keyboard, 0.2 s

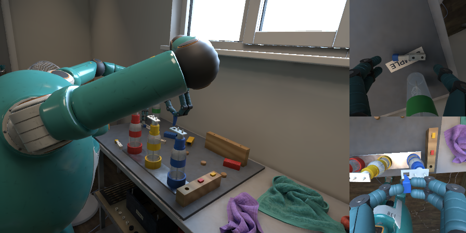R 22 224 712, 1 100 -1, 65 -2 -76, 10, tips 0 -15 129, 12 12 130, -12 12 130. L -167 422 1298, 0 100 0, -20 0 98, 100, tips 0 59 145, 12 -58 147, -12 -58 147. Base. Camera 510, 2 31 95, 100 -8 0

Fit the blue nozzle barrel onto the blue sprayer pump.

R> d1 f4 k1 x10
